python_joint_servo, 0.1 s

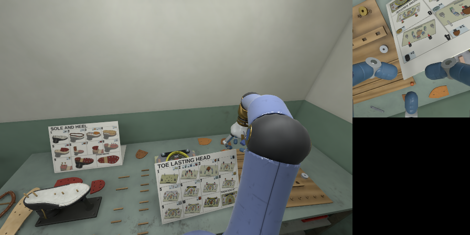R joints 30 20 0 90 1 70 -64, 464 -227 302, 0 1 -100, 83 55 1, 39, tips 0 -28 132, 24 14 132, -24 14 132. Torso joints 583. Base. Camera 27 137 807, 82 -14 -56, -16 -99 0
arm.servo_j([0.515, 0.343, -0.002, 1.572, 0.013, 1.228, -1.110])
arm.gripper.move(0.039)
arm.move_thumb(0.000, -0.028, 0.132)
arm.move_index(0.024, 0.014, 0.132)
arm.move_middle(-0.024, 0.014, 0.132)
torso.move(0.583)
base.move(0.000, 0.000, 0.000)

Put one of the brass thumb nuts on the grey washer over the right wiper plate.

arm.servo_j([0.610, 0.331, -0.018, 1.641, 0.006, 1.177, -1.313])
